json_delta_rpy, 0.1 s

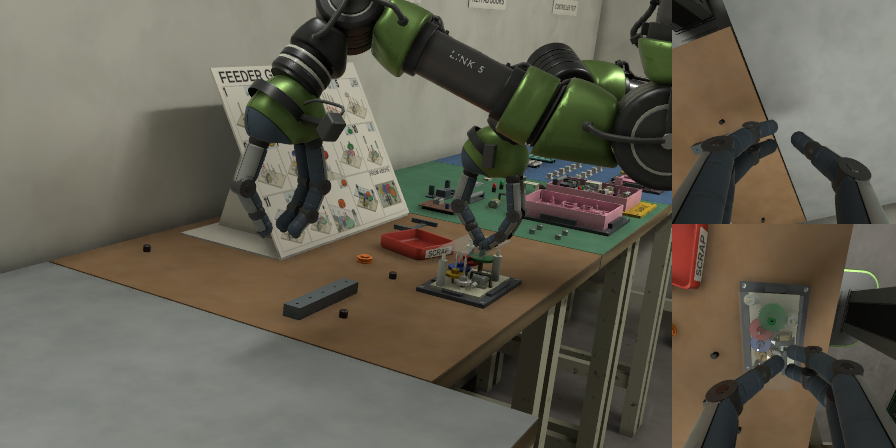R 333 9 81, -2 2 -100, -99 -15 1, 0, tips 0 -8 145, 12 11 146, -12 7 146. L 431 383 149, 0 0 -100, 39 92 0, 14, tips 0 16 146, 12 -15 147, -12 -15 146. Base. Camera -87 1169 391, 48 -84 -25, -86 -51 9

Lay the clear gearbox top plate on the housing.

{"right": {"position": {"x": 0.0, "y": 0.0, "z": -0.6}}, "left": {"grip": 0.12}}
